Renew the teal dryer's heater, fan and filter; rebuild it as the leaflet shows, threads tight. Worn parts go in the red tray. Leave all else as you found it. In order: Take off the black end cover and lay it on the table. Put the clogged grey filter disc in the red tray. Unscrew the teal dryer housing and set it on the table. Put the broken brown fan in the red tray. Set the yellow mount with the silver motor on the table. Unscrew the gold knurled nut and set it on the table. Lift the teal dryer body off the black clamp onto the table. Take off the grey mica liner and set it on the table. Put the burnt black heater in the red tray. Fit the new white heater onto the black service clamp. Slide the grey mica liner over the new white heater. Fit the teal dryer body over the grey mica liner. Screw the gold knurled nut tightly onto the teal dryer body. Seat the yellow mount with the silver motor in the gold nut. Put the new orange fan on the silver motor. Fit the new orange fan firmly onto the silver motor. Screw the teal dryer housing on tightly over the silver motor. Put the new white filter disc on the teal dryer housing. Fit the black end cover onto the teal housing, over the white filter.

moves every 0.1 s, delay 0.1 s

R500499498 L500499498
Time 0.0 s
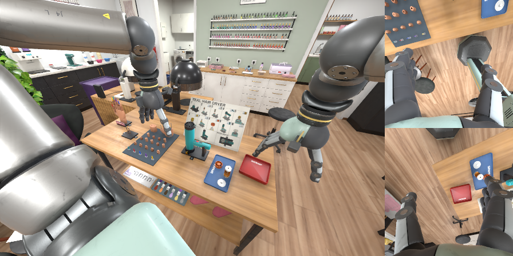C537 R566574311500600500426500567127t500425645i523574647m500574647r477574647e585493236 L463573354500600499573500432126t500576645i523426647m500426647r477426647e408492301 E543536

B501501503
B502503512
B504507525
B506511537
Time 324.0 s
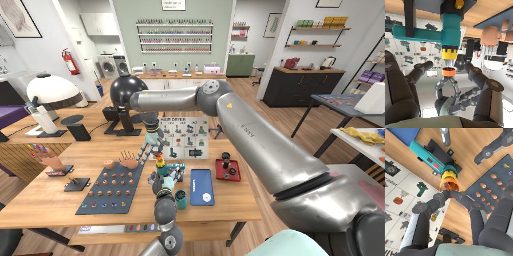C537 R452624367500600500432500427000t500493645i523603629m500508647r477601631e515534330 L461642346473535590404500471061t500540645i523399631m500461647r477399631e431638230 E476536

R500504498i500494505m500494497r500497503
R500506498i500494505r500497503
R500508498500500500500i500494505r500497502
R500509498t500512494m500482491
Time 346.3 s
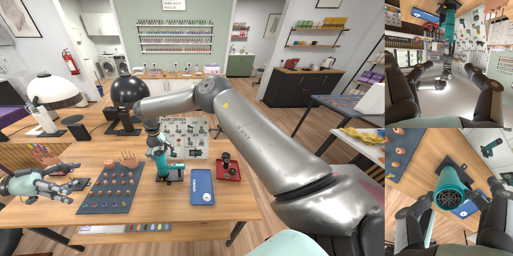C537 R452630368500600501567499574052t500464644i523578645m500534646r477581644e514531329 L387608321578534552445500583061t500540645i523399631m500461647r477399631e359571209 E476536

R502503499500542500500
R502503499500549500500
R502503499500554500500
R502503499500556500500
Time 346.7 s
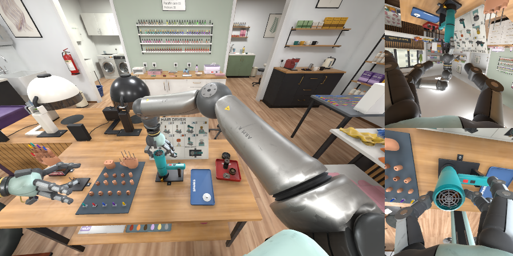C537 R452630368500600500599500511052t500464644i523578645m500534646r477581644e515536331 L387608321578534552445500583061t500540645i523399631m500461647r477399631e359571209 E476536

R502503499500556500500e499509501
R502503499501557500500e499504500
R501503499501556500500e497502499
R501503499500556500500
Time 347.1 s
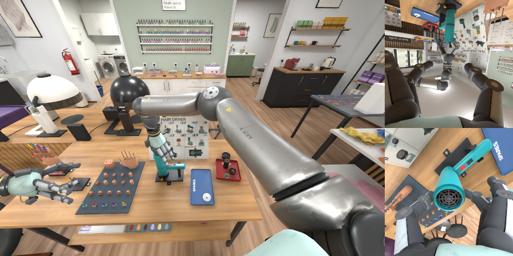C537 R453630368500600501576500435052t500464644i523578645m500534646r477581644e516539332 L387608321578534552445500583061t500540645i523399631m500461647r477399631e359571209 E476536

R501503499500556500500e498507500
R501503499501556501500e497500499
R501503499501556500500e498501499
R501503499501557500500e496504499
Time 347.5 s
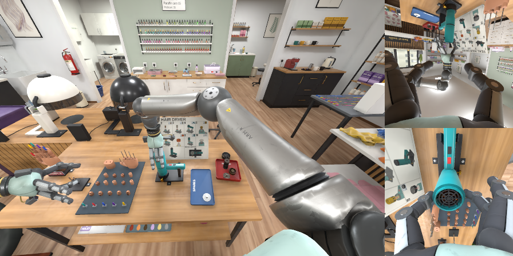C537 R452630367500600500503500400052t500464644i523578645m500534646r477581644e515539332 L387608321578534552445500583061t500540645i523399631m500461647r477399631e359571209 E476536

R501503499500557500500e496504499
R501503499501557500500e497503499
R501503499501556500500e497502499
R501503499501556500500e496503499
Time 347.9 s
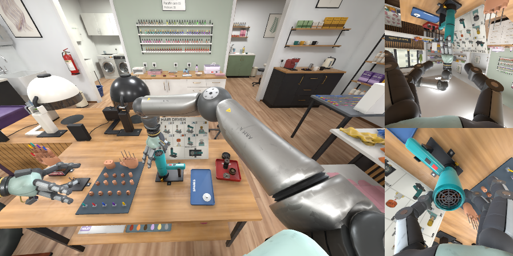C537 R452630367500600500427500431052t500464644i523578645m500534646r477581644e516539332 L387608321578534552445500583061t500540645i523399631m500461647r477399631e359571209 E476536

R501503500501555499500e494505498
R501503500501557499500e493502497
R501503500501556499500e493502497
R501503500500556500500e494503498
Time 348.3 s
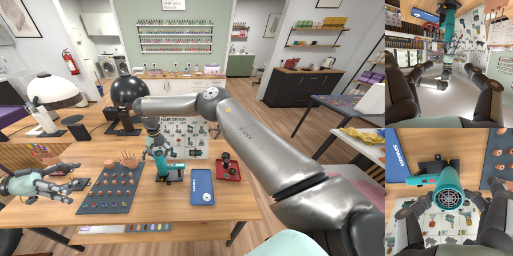C537 R452630367500600500400500506052t500464644i523578645m500533646r477581644e515539332 L387608321578534552445500583061t500540645i523399631m500461647r477399631e359571209 E476536

R501503500500557500500e496505499
R502503500500557499500e494504498
R502503500500557499500t500540484m500444469
R501503499500557499500e495513500
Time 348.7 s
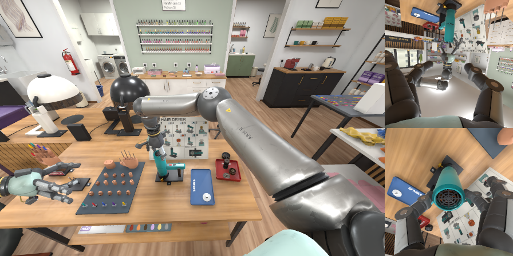C537 R452630367500600500438500578052t500464644i523578645m500533646r477581644e515539332 L387608321578534552445500583061t500540645i523399631m500461647r477399631e359571209 E476536

R502503500500553499500
R502503499500533500500
R502503499500512500500
hold
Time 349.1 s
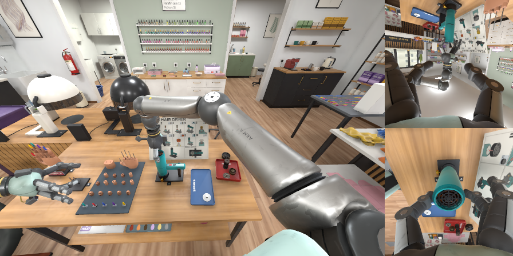C537 R452630367500600501493499600052t500464644i523578645m500533646r477581644e516543333 L387608321578534552445500583061t500540645i523399631m500461647r477399631e359571209 E476536

hold
R502501500t500531490m500455481
R501500500499499500500t500511498m500483497
R501500500t500499500m500500501
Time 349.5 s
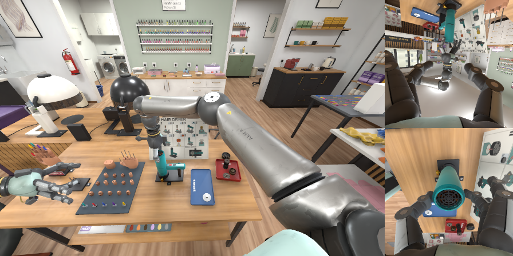C537 R452630367500600501494499600052t500464644i523578645m500533646r477581644e516543333 L387608321578534552445500583061t500540645i523399631m500461647r477399631e359571209 E476536

hold
Rm500501500
Rt500501500
R502499499t500499500i500503499m500503500r500503499
R502499499500499500500t500495500i500510495m500507500r500509495
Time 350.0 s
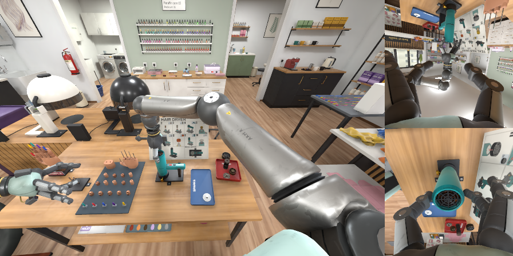C537 R452630367500600500493500600057t500461644i523578645m500535647r477581644e516543332 L387608321578534552445500583061t500540645i523399631m500461647r477399631e359571209 E476536

R502499500500492500500t500494500i500514493m500507500r500510494
R503499499500484500500i500514492m500505500r500514490
R503499499500477500500t500498501i500513491m500502500r500511491
R502499499500471500500t500500501i500511492e494493496
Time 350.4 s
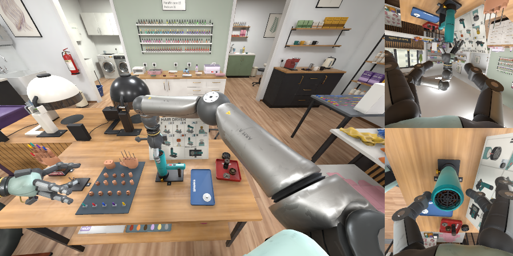C537 R452630367500600500481500598068t500456644i523591638m500542647r477592638e516543332 L387608321578534552445500583061t500540645i523399631m500461647r477399631e359571209 E476536

R501499499500464500500r500507494
R501499499499459500500t500501500i500505496
R501499499499454501500
R502499499500449501500e496489496
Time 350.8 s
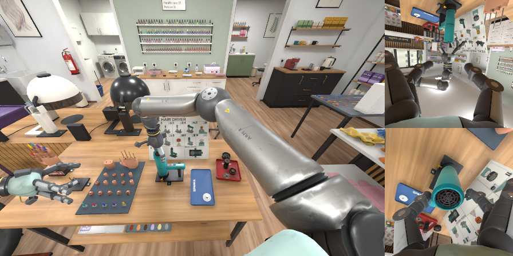C537 R452630367501600500435501576069t500456645i523602630m500542647r477599632e515539331 L387608321578534552445500583061t500540645i523399631m500461647r477399631e359571209 E476536

R502499499500446500500
R502499499499447500500
R501499498499447500500e495499497
R502499499500447501500
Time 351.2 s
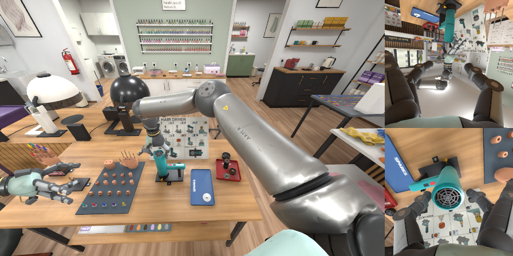C537 R452630367501600500400501507068t500456645i523602629m500542647r477602629e514534329 L387608321578534552445500583061t500540645i523399631m500461647r477399631e359571209 E476536

R503500500500447501500e498502500
R502499499499447500500e497506500
R502500498499447500500e496506500
R502499499500446500500e497502499
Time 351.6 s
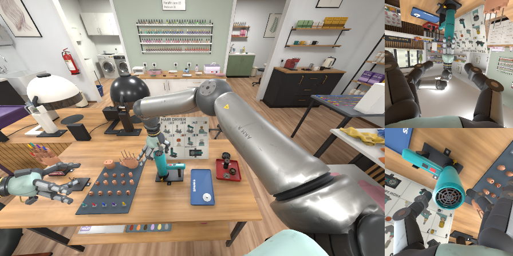C537 R452630367500600500425500434068t500457645i523602629m500542647r477602629e514534330 L387608321578534552445500583061t500540645i523399631m500461647r477399631e359571209 E476536

R501499499500447500500e497501498
R501499499500446500500e496501498
R502499499499445500500e497502499
R502500499499445500500e497502499
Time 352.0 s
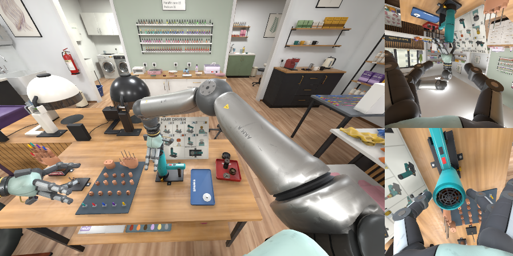C537 R452630367500600500495500400068t500457645i523602629m500542647r477602629e514533330 L387608321578534552445500583061t500540645i523399631m500461647r477399631e359571209 E476536

R502500499500447501500e498503500
R502499499500450501500
R502499499500468500500
Re495504499
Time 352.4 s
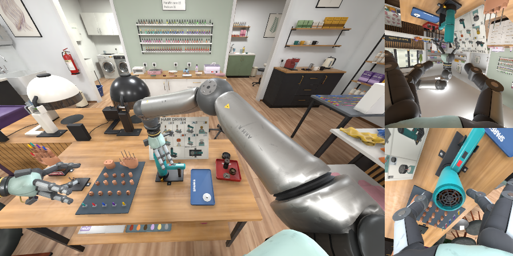C537 R453630367500600500568500427068t500457645i523602629m500542647r477602629e515532329 L387608321578534552445500583061t500540645i523399631m500461647r477399631e359571209 E476536

hold
R502499500
Rt500502500m500498500
Rt500505500m500495500
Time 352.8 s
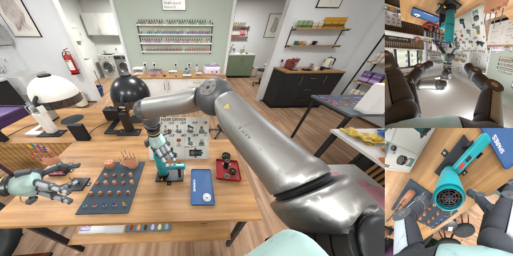C537 R453630367500600500575500434068t500457645i523602629m500542647r477602629e515533330 L387608321578534552445500583061t500540645i523399631m500461647r477399631e359571209 E476536

Rt500508500m500491500
Rt500502500m500498500
Rt500513498i500499501m500481496r500499501
Rt500529492i500496503m500457484r500496503
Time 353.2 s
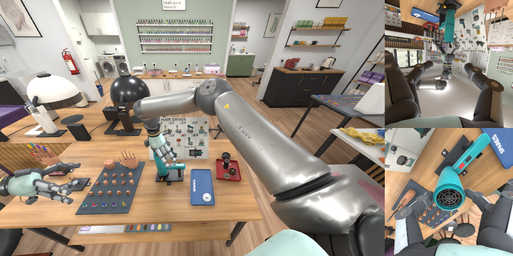C537 R453630367500600500575500433058t500462645i523602629m500537647r477602629e515533330 L387608321578534552445500583061t500540645i523399631m500461647r477399631e359571209 E476536

Rt500544481i500494505m500439464r500494505
Rt500546478i500494505m500437459r500494505
R501499500500501500500t500547477i500494505m500437458r500494505
R502499499500508500500t500544480i500494505m500439462r500494505
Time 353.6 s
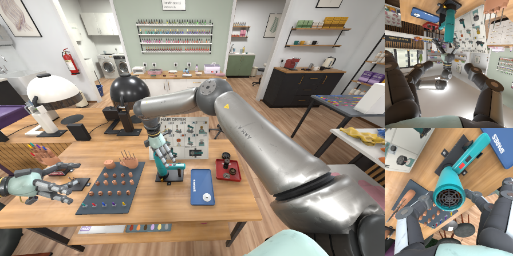C537 R453630367500600500575500433052t500465644i523597634m500534646r477597634e515533330 L387608321578534552445500583061t500540645i523399631m500461647r477399631e359571209 E476536

R502499499500517500500t500542481i500493505m500440464r500493505
R502499499500524500500t500542482m500441465
R502499499501530500500t500541483m500441467
R502499499501535500500i500497502m500442467r500497502
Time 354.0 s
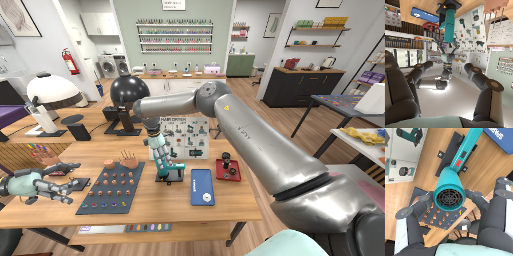C537 R453631367500600500554500416052t500466644i523590640m500535646r477589640e515535330 L387608321578534552445500583061t500540645i523399631m500461647r477399631e359571209 E476536

R502499499501541500500
R501499499501547500500
R501499499501552501500e498508501
R501499499501554501500e497501499
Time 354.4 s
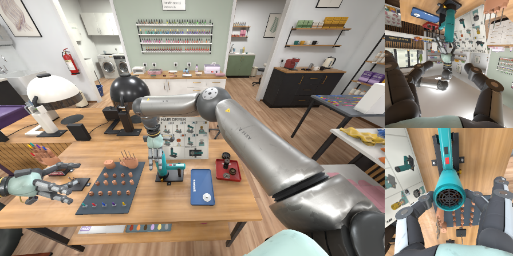C537 R453631367501600500491500400052t500466644i523587641m500535646r477587641e515539331 L387608321578534552445500583061t500540645i523399631m500461647r477399631e359571209 E476536

R501499499501553500500e496500498
R501499499501553500500e494501498
R501499499501553500500e495500498
R501499500501553500500
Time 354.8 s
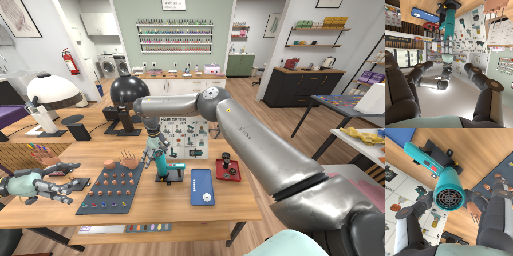C537 R453631367500600500422500437052t500465644i523587641m500534646r477587641e516539332 L387608321578534552445500583061t500540645i523399631m500461647r477399631e359571209 E476536

R501499500501553499500t500540483m500443468e495504498
R501499500501553499500e494500497
R501499500501554499500e494499497
R501499500501554499500e494500497
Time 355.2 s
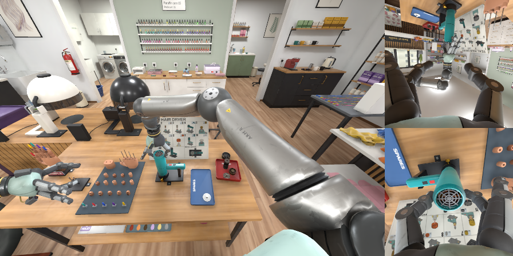C537 R452631367500600500401500512052t500465644i523587641m500534646r477587641e516540332 L387608321578534552445500583061t500540645i523399631m500461647r477399631e359571209 E476536

R501499500501554499500e493502497
R501499500501554499500e493502497
R501499500500554499500
R502499500500553499500t500540484m500443469e494510499
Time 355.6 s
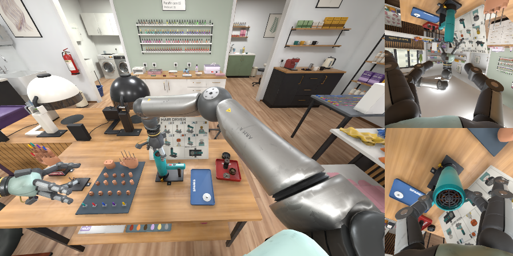C537 R452631367500600500440500580052t500465644i523587641m500534646r477587641e516539332 L387608321578534552445500583061t500540645i523399631m500461647r477399631e359571209 E476536

R502499501500550500500
R502499500500532500500
hold
hold
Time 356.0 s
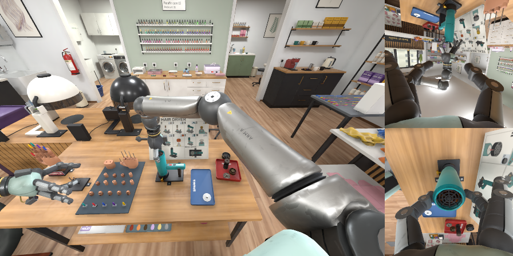C537 R452631367500600500494500600052t500465644i523587641m500534646r477587641e516543333 L387608321578534552445500583061t500540645i523399631m500461647r477399631e359571209 E476536

hold
R502499500t500521495m500467490
Rt500499500m500499500
Rm500500501
Rm500501500
Rt500501500
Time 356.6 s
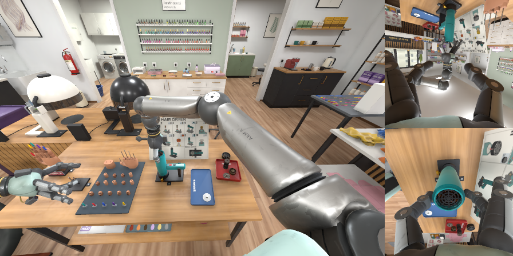C537 R452631367500600500494500600056t500462644i523587641m500535646r477587641e516543333 L387608321578534552445500583061t500540645i523399631m500461647r477399631e359571209 E476536

Rt500501500m500501500
Rt500497500i500501499m500504500r500501499
R502500499500498500500t500494500i500508494m500507500r500508494
R502499499500491500500t500493500i500509494m500505500r500509494
R502499499500484500500t500496500i500511492r500511492
